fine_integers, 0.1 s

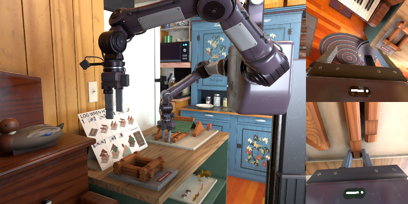R 422 -485 32, 0 0 -100, -90 43 0, 26. L 553 306 362, 0 0 -100, 0 -100 0, 110. Base. Camera 367 1043 499, 9 -99 -14, -100 -9 -1
42196,-48499,3154,-16780,26526,-40,2637,55312,30604,36165,-31403,6,26,11000,0,0,0

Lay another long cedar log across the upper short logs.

42280,-47328,5827,-17241,26230,-15,30,55296,30619,36175,-31413,4,26,11000,2,1,2
